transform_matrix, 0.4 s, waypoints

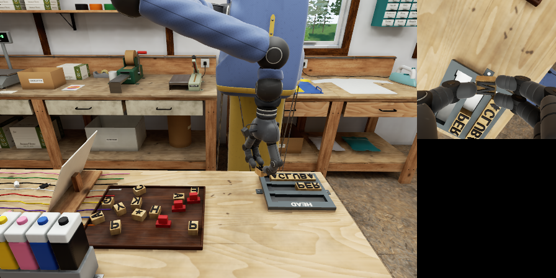R 633 79 98, 6 1 -100, -76 -64 -6, 26, tips 0 -26 159, 15 23 161, -15 22 161. Base. Camera 1360 93 554, -87 -23 -44, -25 97 0
matrix: 0.644 -0.763 0.064 0.633 -0.765 -0.645 0.011 0.079 0.033 -0.056 -0.998 0.098; gripper: 0.026; thumb: 0.000 -0.026 0.159; index: 0.015 0.023 0.161; middle: -0.015 0.022 0.161
base: 0.000 0.000 0.000

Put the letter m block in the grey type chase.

matrix: 0.309 -0.945 0.109 0.608 -0.951 -0.308 0.028 0.165 0.008 -0.112 -0.994 0.074; gripper: 0.011; thumb: 0.000 -0.019 0.156; index: 0.015 0.017 0.158; middle: -0.015 0.017 0.158
